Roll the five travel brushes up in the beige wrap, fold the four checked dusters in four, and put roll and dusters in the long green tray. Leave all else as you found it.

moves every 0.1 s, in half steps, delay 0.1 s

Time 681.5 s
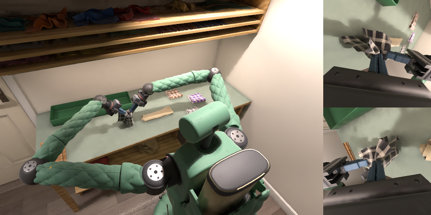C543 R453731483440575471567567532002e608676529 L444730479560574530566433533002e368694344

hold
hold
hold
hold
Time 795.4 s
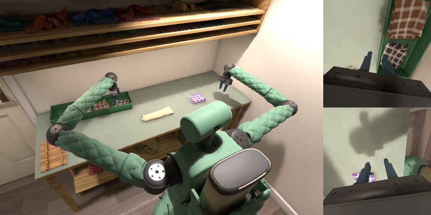C543 R647732563500600500551500414039e727698467 L420731508499600500471500596030e377686390

L564496508500466500500
L566496509500468500500e519494543
L564496508500468500500e520492544
L566496509500466500500e522494545
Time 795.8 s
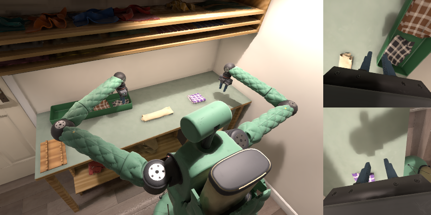C543 R647733563500600500551500414039e727698467 L437731510499600500445500583030e380685397

L566498509501466498500e523496546
L564498508501468498500
L563496509500468500500
L565496511500468500500
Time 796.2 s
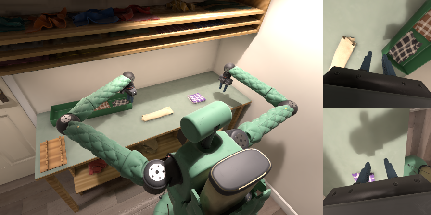C543 R647733563500600500551500414039e727698467 L452730513499600500425499566030e385683405

L567496510501468498500
L565498511501468498500e531490547
L565498511500468500500
L566496512500466500500
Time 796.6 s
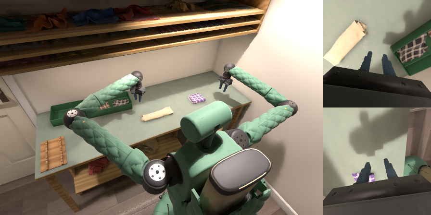C543 R647733563500600500551500414039e727698467 L466730515500600500411499546030e390681414

L566498512501466498500
L566498512501468498500
L566498512500468500500
L568496513500466500500e545494555
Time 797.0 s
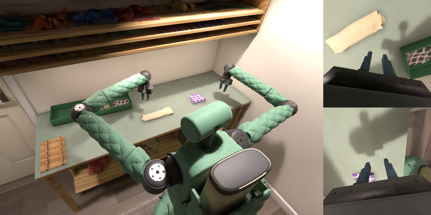C543 R647733563500600500551500414039e727698467 L481730518500600500402500522030e397679424

L568498513501468498500e543488548
L568498513501468498500
L566500512500468500500
L566500515500468500500
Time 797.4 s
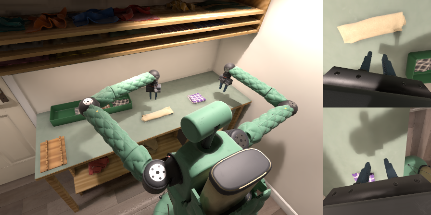C543 R647733563500600500551500414039e727698467 L496731522500600500400500496030e406676433

L566500515500466500500
L566500515501466498500
L568500513501468498500e553496546
L569500515500468500500e557494547
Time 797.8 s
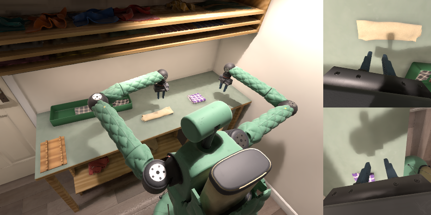C543 R647733563500600500551500414039e727698467 L511731525500600499404499471030e416676442

L566498515502468501500e559496545
L568500516503468500500e560498544
L565500516501468498500
L561500512500470500500
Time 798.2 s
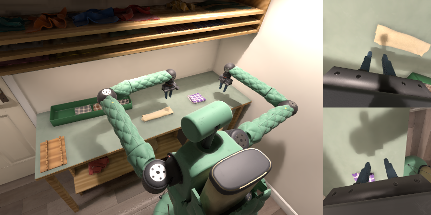C543 R647733563500600500551500414039e727698467 L527732529499600500415499448030e428673451

L539500507500480500500
L511498502
hold
L497496497
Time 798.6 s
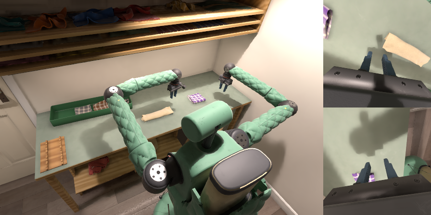C543 R647733563500600500551500414039e727698467 L536732532499600499424499435030e435672455

L504496498501498498500
L530498505501486498500
L556500514500474500500
L569502517502468501500e574496540
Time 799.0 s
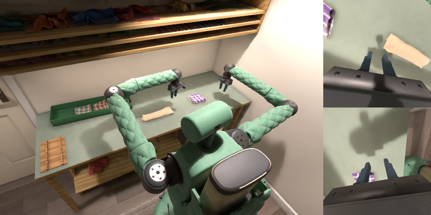C543 R647732563500600500551500414039e727698467 L538732532500600500427500432030e436673457

L572504520502466501500e575500538
L572504520500466500500e578506538
L575506520501468498500e579510536
L575506520501468498500e584508535
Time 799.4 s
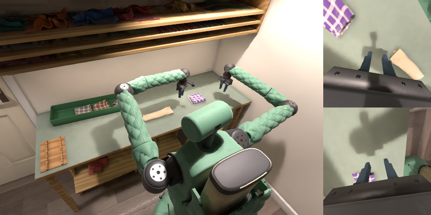C543 R647733563500600500551500414039e727698467 L554734537499600499446499416030e451671464

L575506523501468498500
L575508523502468501500
L574510521502466501500
L568510519501466498500
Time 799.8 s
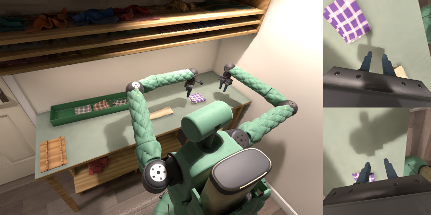C543 R647733563500600500551500414039e727698467 L571736542500600499469499405030e468672469

L565512519501468498503e582516521
L559514517503468500500
L558514515503466500500
L549514513501468498500
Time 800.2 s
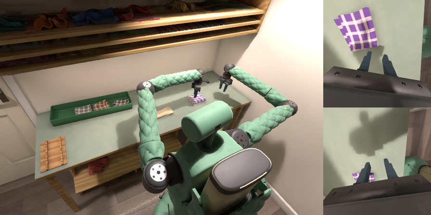C543 R647733563500600500551500414039e727698467 L586740547500600499494499400033e483673473

L543516511500468500500
L535522509500470500500
L530530508501470498500e553522509
L526532507503470500500e549524508
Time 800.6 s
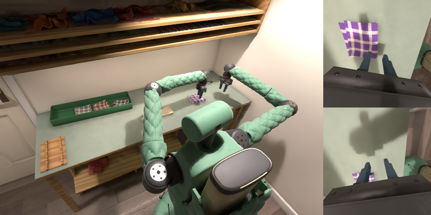C543 R647733563500600500551500414039e727698467 L595743550500600499516499401033e494676475

L520526504503472500500e543526508
L510514501500484500500
L501502498
hold
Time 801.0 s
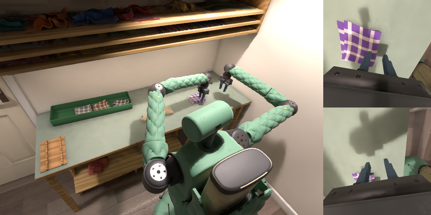C543 R647733563500600500551500414039e727697467 L601751552500600499537499407033e500678476

hold
hold
hold
L498508496500500500497
L497520495
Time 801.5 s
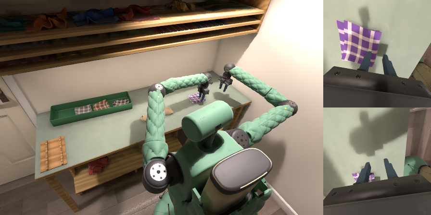C543 R647733563500600500551500414039e727697467 L601751551500600499537499407033e500678476

L497524495
L497522495
L497520497
L497518500
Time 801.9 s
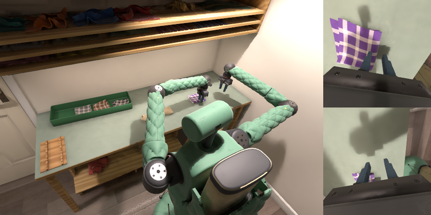C543 R647733563500600500551500414039e727697467 L601757551500600499537499407030e499682476

L497518503
L496514502
L497512500
L497508500
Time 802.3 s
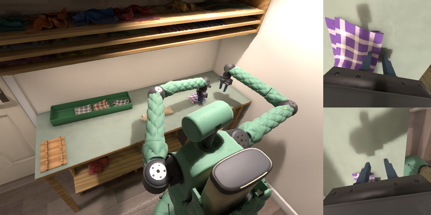C543 R647733563500600500551500414039e727697467 L600761552500600499537499407030e499685476

L498504499
hold
hold
L498500499500500500497
L499500502500500500495
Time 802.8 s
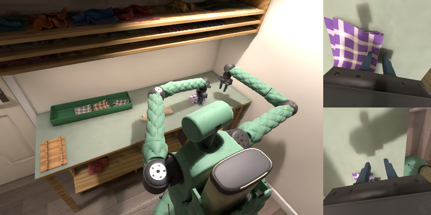C543 R647733563500600500551500414039e727697467 L600762552500600499537499407029e500685477

L497500503
L497500500500500500495
L496500502
L497500503500500500496
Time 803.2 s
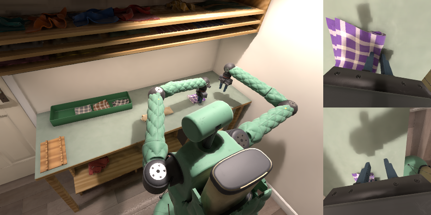C543 R647733563500600500551500414039e727697467 L600762553500600500537500407019e500686477

L497500503
L497500500500498500496
L496500502
L497500503501500498497
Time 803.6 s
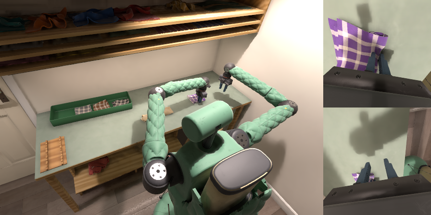C543 R647733563500600500551500414039e727697467 L599762554500600500537500407012e500686477

L497500503
L496498502500500500497
Le524506502
L498500499
